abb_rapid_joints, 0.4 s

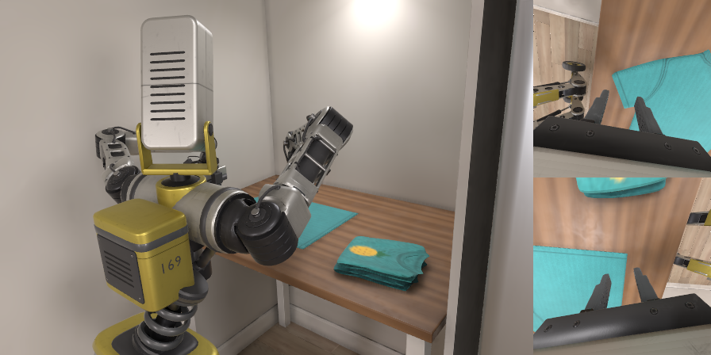R joints 118 -5 -127 67 -46 71 -53, 486 35 928, 0 -1 -100, -95 -30 0, 41. L joints 121 68 -123 106 99 -83 -56, 412 351 906, 0 1 -100, 100 0 0, 46. Torso joints 339. Base. Camera -463 -694 1424, 70 64 -31, 66 -75 -6
T_ROB_R: MoveAbsJ [118.1,-5.0,-126.9,67.4,-46.5,70.6,-52.7], vmax, fine, tool0;
T_ROB_R: g_MoveTo 41.0;
T_ROB_L: MoveAbsJ [120.8,68.4,-123.5,106.0,99.0,-83.1,-56.0], vmax, fine, tool0;
T_ROB_L: g_MoveTo 46.0;
Set_torso [339.3];
Set_base [0.0,0.0,0.0];

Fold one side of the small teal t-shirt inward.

T_ROB_R: MoveAbsJ [111.9,-4.9,-126.3,65.8,-51.7,68.1,-40.1], vmax, fine, tool0;
T_ROB_R: g_MoveTo 33.0;
T_ROB_L: MoveAbsJ [117.8,68.4,-124.7,105.9,97.1,-79.4,-56.1], vmax, fine, tool0;
T_ROB_L: g_MoveTo 42.0;
Set_torso [338.0];
